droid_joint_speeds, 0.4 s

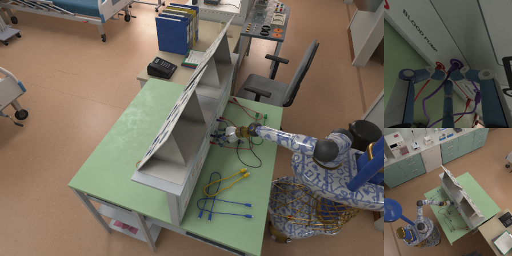R joints 113 -58 107 109 108 26 2, 674 105 126, 76 -9 -64, 21 -90 37, 13, tips 0 -16 132, 12 7 131, -12 8 132. Torso joints 468. Base. Camera 532 962 1185, 21 -62 -75, -95 -32 0

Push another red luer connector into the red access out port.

[-0.26, 0.11, -0.15, 0.28, 0.09, 0.01, -0.13, 0.84, 0.000, 0.000, 0.000, 0.000, 0.000, 0.000, 0.000, 0.000, -0.001, 0.000, 0.000, 0.000, 0.000]
